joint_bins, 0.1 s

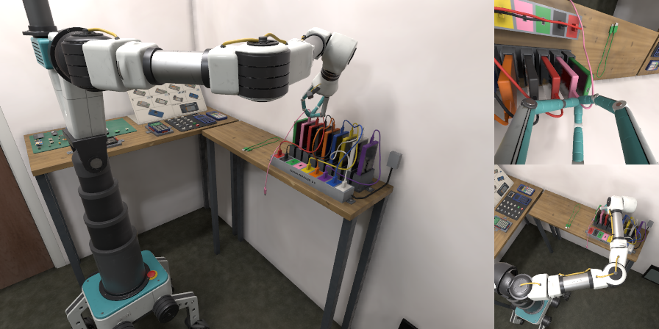R joints 91 63 -86 88 108 -65 -42, 690 -332 1037, 33 47 -82, 35 75 57, 0, tips 0 -2 196, 5 5 200, -2 5 200. Torso joints 379. Base. Camera -151 -924 1358, 58 66 -47, 75 -66 0

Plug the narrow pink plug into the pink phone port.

129 128 129 128 128 127 129 47 128 128 128 128 128 128 128 128 128 128 128 128 128
